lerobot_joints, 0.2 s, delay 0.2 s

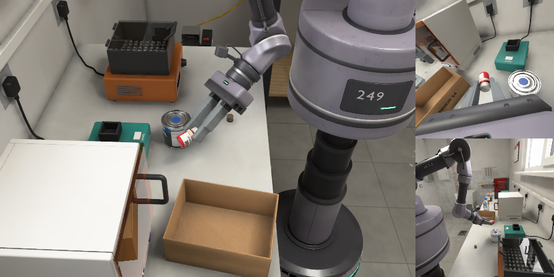R joints 73 63 135 5 -84 -153, 243 -413 103, 51 -63 -58, -82 -55 -13, 27. Torso joints 323. Camera 914 -352 725, -72 -3 -69, -5 100 0
{"j1.pos": 72.5, "j2.pos": 63.0, "j3.pos": 134.6, "j4.pos": 5.5, "j5.pos": -83.9, "j6.pos": -153.3, "grip.pos": 25, "t1.pos": 323.4}

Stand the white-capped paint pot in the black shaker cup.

{"j1.pos": 67.6, "j2.pos": 51.6, "j3.pos": 135.5, "j4.pos": 8.0, "j5.pos": -61.9, "j6.pos": -146.1, "grip.pos": 0, "t1.pos": 323.4}
